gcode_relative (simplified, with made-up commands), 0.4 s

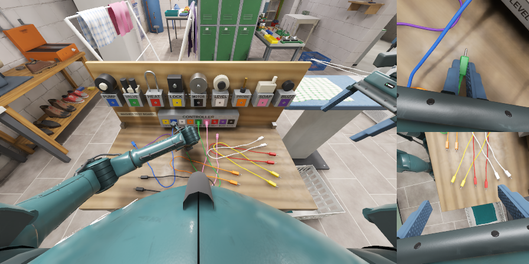R 377 -401 315, -2 43 -90, 100 0 -2, 110. L 510 85 16, 43 26 -86, 53 -85 1, 12. Base. Head 0 49. Camera 107 0 575, 66 0 -75, 0 -100 0

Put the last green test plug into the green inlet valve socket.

T2 G91 G1 X-5.9 Y-0.1 Z25.5 A0.0 B0.0 C-0.3 S0.0
